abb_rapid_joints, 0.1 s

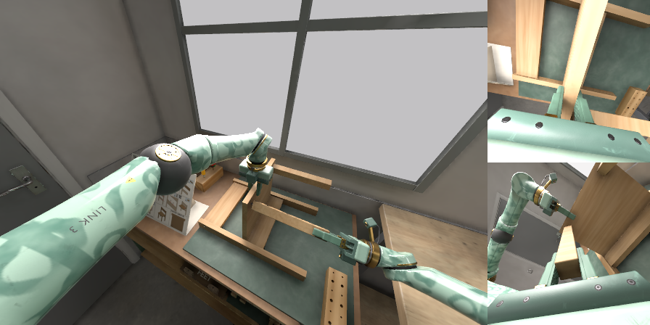R joints 22 62 -57 95 -11 50 -100, 414 -205 259, 41 91 1, 62 -27 -74, 32. L joints 93 -10 -117 37 -93 89 -7, 562 -11 275, -1 1 -100, -41 -91 0, 20. Torso joints 451. Base. Head 3 36. Camera 121 5 734, 80 5 -59, 6 -100 0
T_ROB_R: MoveAbsJ [21.9,61.9,-56.5,95.1,-11.3,50.4,-100.2], vmax, fine, tool0;
T_ROB_R: g_MoveTo 31.7;
T_ROB_L: MoveAbsJ [93.1,-10.2,-117.3,36.5,-93.5,89.1,-6.8], vmax, fine, tool0;
T_ROB_L: g_MoveTo 19.8;
Set_torso [451.4];
Set_base [0.0,0.0,0.0];
Set_head [3.4,36.4];

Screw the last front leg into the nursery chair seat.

T_ROB_R: MoveAbsJ [25.2,62.9,-61.2,95.2,-7.5,50.4,-91.1], vmax, fine, tool0;
T_ROB_R: g_MoveTo 22.0;
T_ROB_L: MoveAbsJ [93.2,-10.2,-117.2,36.6,-93.4,89.1,-7.0], vmax, fine, tool0;
T_ROB_L: g_MoveTo 0.0;
